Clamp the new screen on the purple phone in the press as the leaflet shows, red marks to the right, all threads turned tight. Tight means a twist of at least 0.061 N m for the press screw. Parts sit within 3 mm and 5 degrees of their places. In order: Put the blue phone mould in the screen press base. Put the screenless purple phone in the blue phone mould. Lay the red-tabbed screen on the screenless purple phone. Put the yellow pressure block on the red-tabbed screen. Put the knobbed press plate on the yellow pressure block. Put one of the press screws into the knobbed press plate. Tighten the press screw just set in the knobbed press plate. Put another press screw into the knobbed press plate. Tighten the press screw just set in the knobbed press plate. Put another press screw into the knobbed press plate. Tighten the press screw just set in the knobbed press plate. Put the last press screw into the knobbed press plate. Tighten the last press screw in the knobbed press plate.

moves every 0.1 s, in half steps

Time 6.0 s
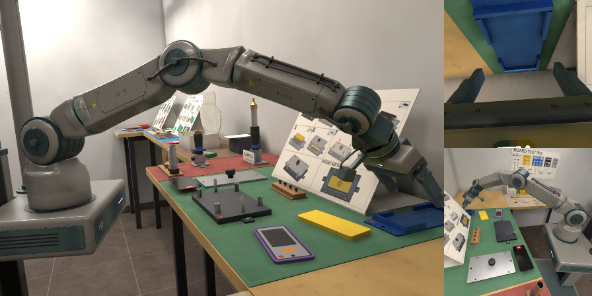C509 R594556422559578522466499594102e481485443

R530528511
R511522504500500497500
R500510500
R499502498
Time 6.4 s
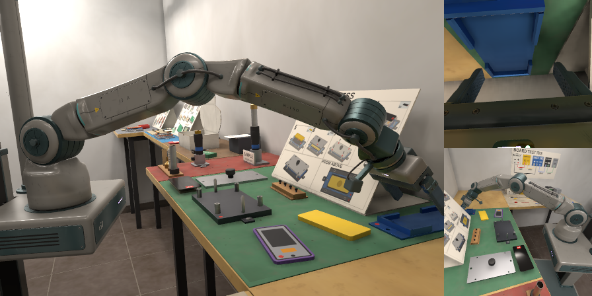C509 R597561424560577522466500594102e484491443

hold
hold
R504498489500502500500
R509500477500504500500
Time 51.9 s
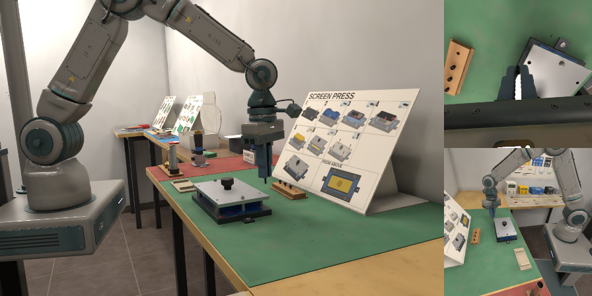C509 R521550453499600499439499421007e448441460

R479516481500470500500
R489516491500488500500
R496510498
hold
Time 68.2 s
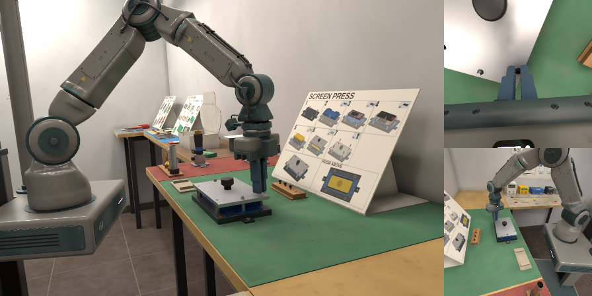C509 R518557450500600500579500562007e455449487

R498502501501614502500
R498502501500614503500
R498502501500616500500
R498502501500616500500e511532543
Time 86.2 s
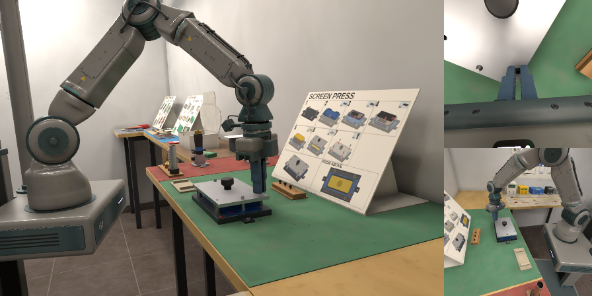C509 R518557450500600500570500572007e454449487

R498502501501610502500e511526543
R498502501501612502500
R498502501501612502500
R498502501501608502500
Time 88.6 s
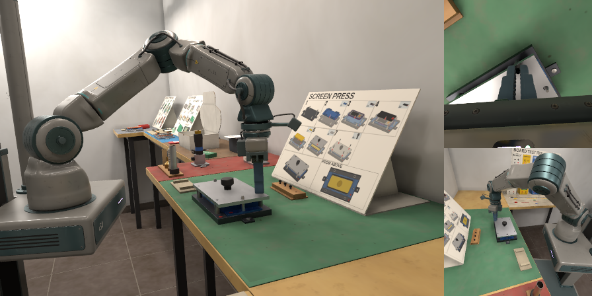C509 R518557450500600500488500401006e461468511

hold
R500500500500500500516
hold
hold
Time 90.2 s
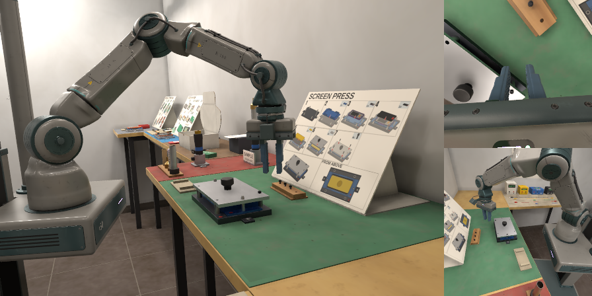C509 R528549463500600500593500464022e456458503

R526500533499394498500
R526500533499394498500e504494483
R524500534500394500500e508500485
R526504533500394500500
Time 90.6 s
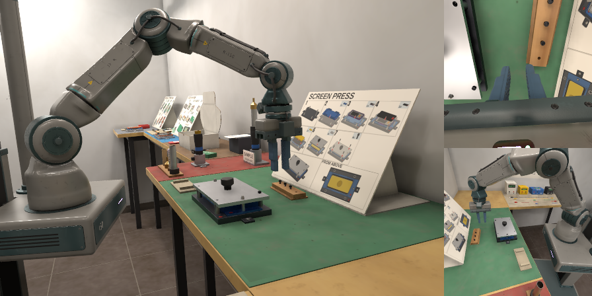C509 R534550472500600500586500552022e457456499

R526506533500394500500
R525510532500394500500
R522518531500394500500
R521524527500398500500
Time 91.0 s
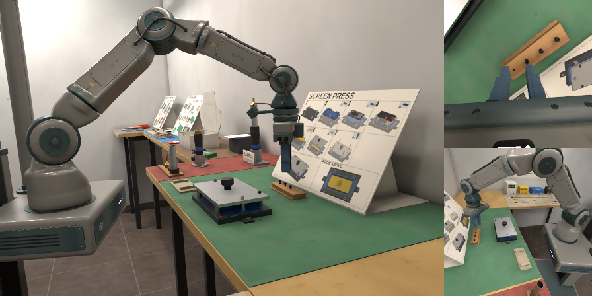C509 R539552478500600500532501595022e460457494

R515534521500406500500e521516490
R510538515500428500500
R505532509500464500500
R501518502499490498500
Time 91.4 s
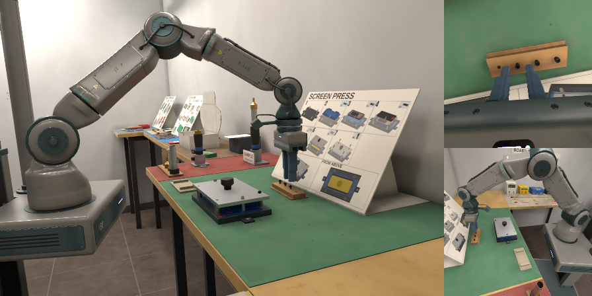C509 R542559481499600499480501598022e464460492

hold
hold
hold
R502510499
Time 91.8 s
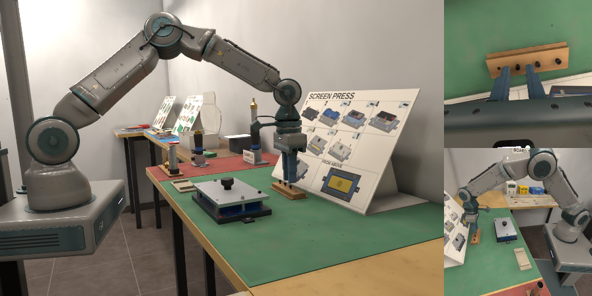C509 R542560481500600499480501598022e464460492

R502520499
R502520499503500500500
R502514499
hold
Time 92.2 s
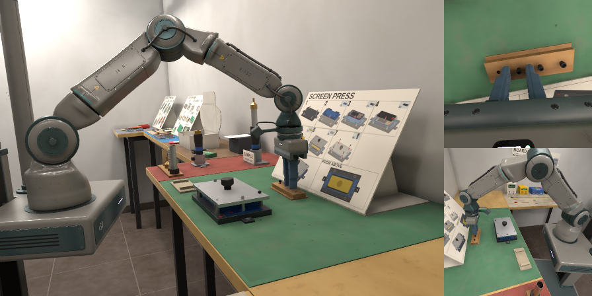C509 R542564481500600500480500598022e466462492

hold
R498500501
hold
R500500500500500500478
hold
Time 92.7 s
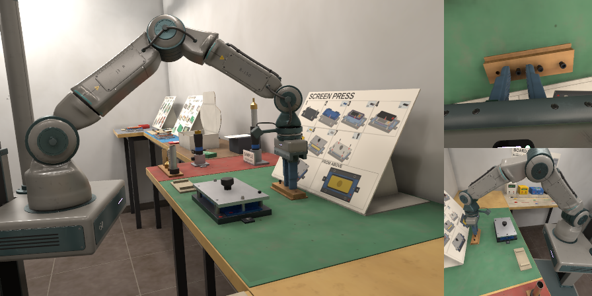C509 R542564481500600500480500598011e466462492

hold
R500500500
R500498500
R500486500
R497468500500496500500
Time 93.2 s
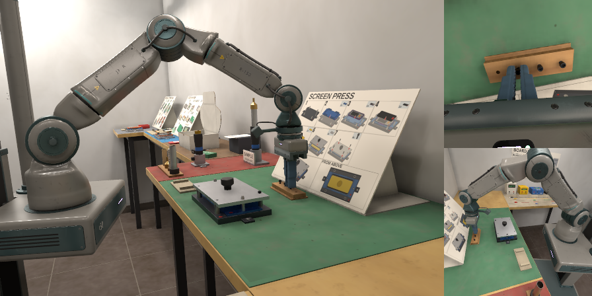C509 R542563481500600500480500598007e465462492

R489450499500476500500
R479440497500456500500
R466448495498440501500
R454464492498430501500
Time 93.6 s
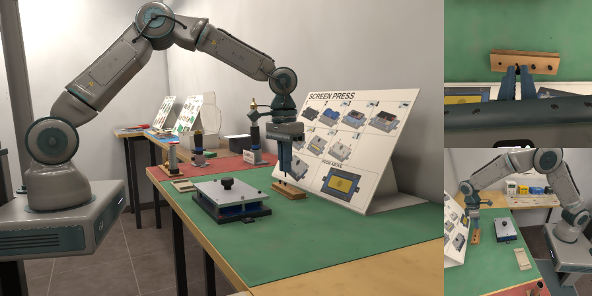C509 R539553480500600500458500591007e459454488

R447478493500426500500
R442488492500426500500
R441494493500426500500
R441498493498426501500e459466480
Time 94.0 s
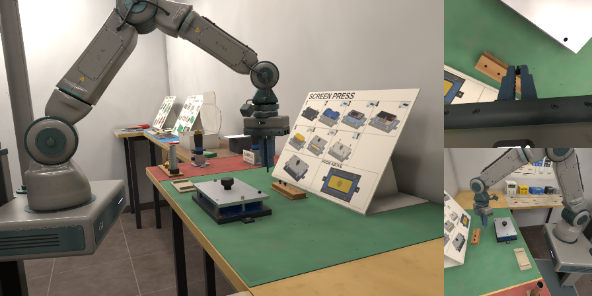C509 R525549479500600500413500549007e450444482

R439500494498426501500e459470483
R439500494500428500500
R440500491500428500500
R440498491500426500500
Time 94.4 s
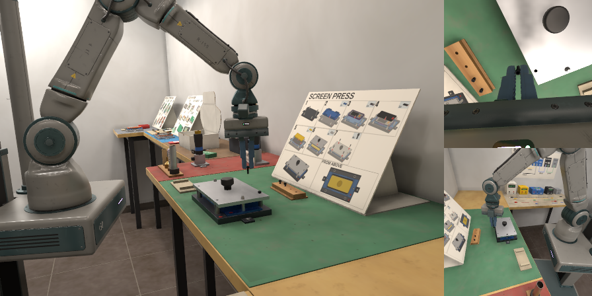C509 R514549478500600499400500502007e441438477

R441500493500426500500
R441500493498426501500
R441500493498426501500
R441500493501426502500
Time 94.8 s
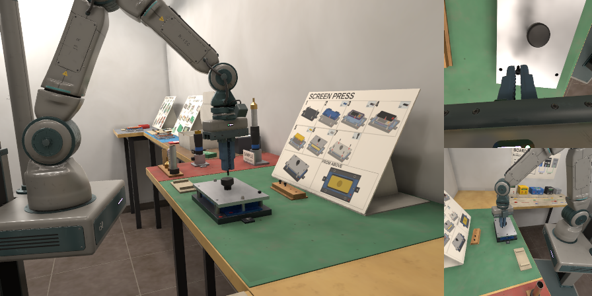C509 R499549476500600499418499442007e432433472

R440500491501426502500
R441502493500428500500
R439508494498440501500
R444512493498454501500
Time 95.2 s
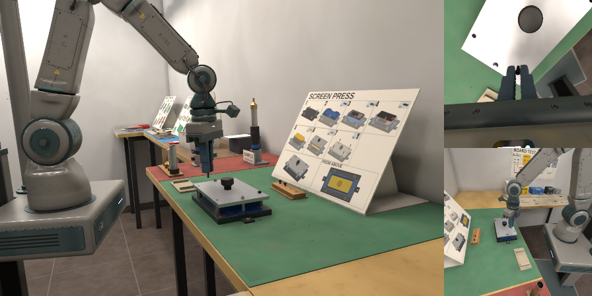C509 R486550475500600499458499409007e423430468

R464516494501474502500
R485516497
R497512500
hold
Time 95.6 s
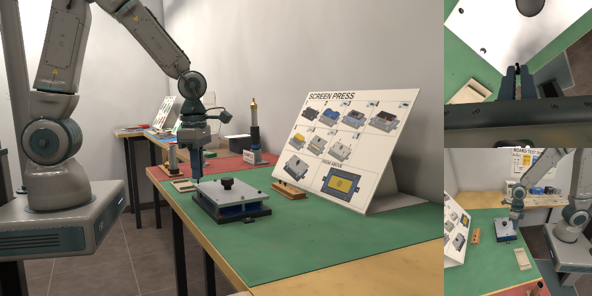C509 R481553474499600500469499405007e422429468

hold
hold
hold
R500504503499500498500
R500508503
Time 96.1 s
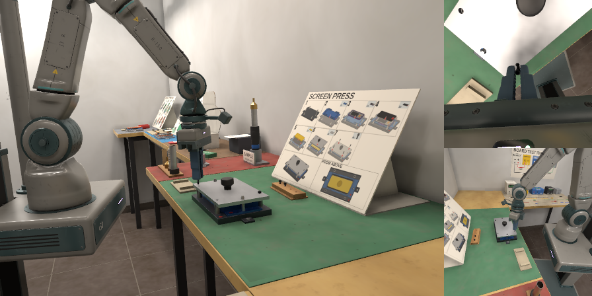C509 R481553474500600499468499405007e422429468

R500510503
R498510501
R498510501
R500510500
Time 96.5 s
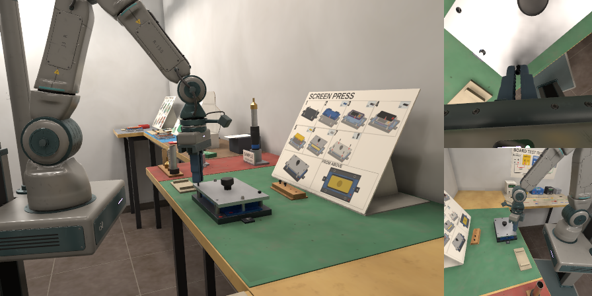C509 R481555474500600499469499405007e423430468

R500512500
R500512500
R500500500
hold
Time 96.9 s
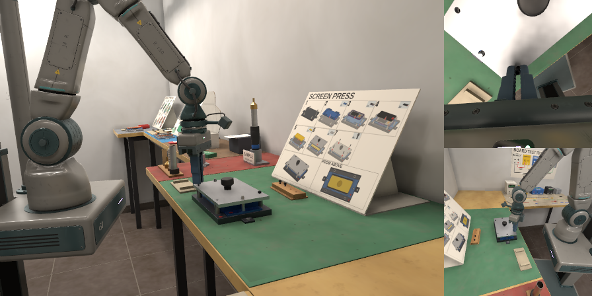C509 R481556474500600499469499405007e424430468

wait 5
R498500501
R498502501
R497502503
hold
hold
R497502500
hold
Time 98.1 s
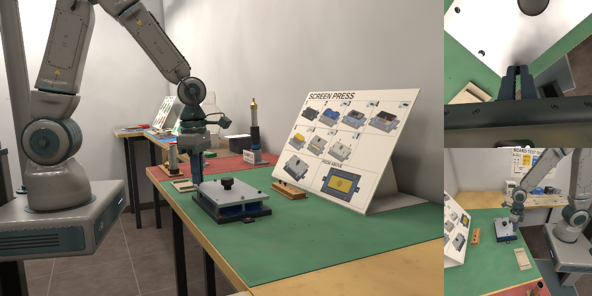C509 R481556474500600499469499405007e424430468

R499502498
R500502500
hold
R501502502
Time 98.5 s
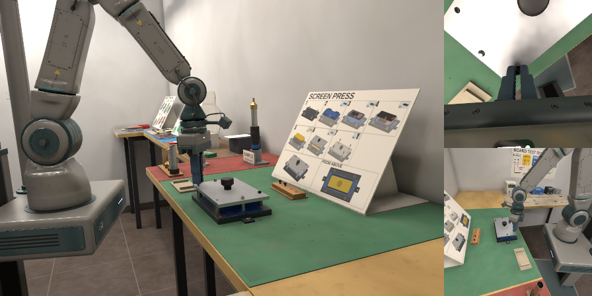C509 R481556474500600499469499405007e424430468

hold
R500502503
R498502504
hold
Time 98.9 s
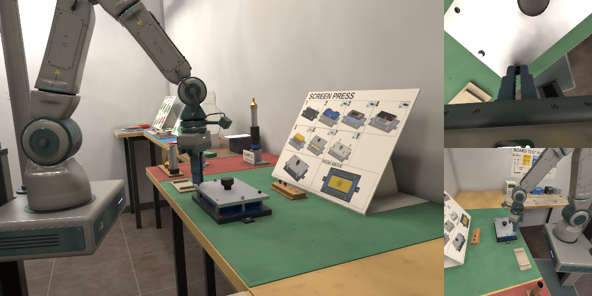C509 R481556474500600499469499405007e424430468

R497502503
hold
R498504501
R498506501
R498508501
R498510501
R500500500
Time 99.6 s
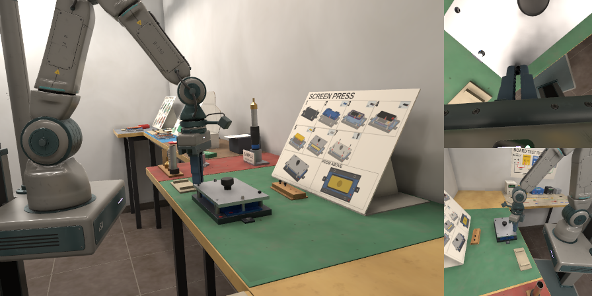C509 R481556474500600499469499405007e424430468

hold
hold
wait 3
R498500501
R497502503
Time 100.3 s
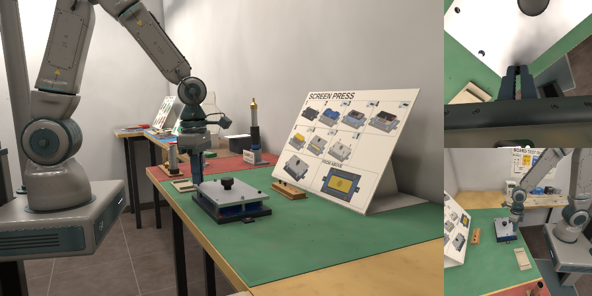C509 R481556474500600499469499405007e424430468

hold
R495502504
hold
R494502502
